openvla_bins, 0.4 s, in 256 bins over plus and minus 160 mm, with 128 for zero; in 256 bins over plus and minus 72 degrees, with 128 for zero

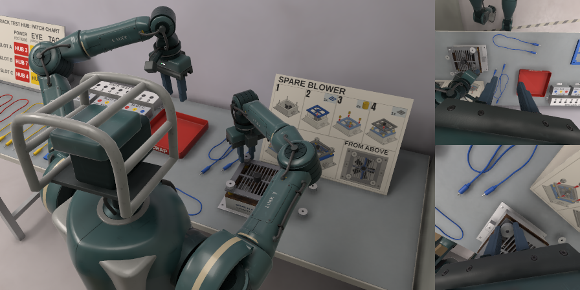R 91 36 1249, 6 74 66, 91 -31 26, 24. L -115 -142 1101, 8 74 66, -78 -36 51, 42. Base. Camera 968, -7 -75 -66

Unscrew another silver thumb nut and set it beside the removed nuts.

128 128 128 123 70 75 43 128 128 128 128 128 128 98 128 128 128
